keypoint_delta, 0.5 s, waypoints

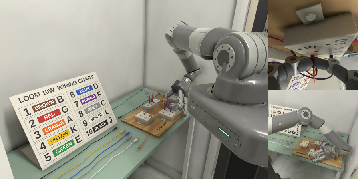R 201 511 985, -61 62 -49, 55 -12 -83, 1, tips 0 -13 157, 30 109 169, 0 11 161, -30 112 168. Base. Camera 562, 0 38 92, 100 -1 0

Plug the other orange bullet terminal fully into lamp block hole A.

R496459485494514532502510508t500494501i500515488m500506498r500513490 B500500500
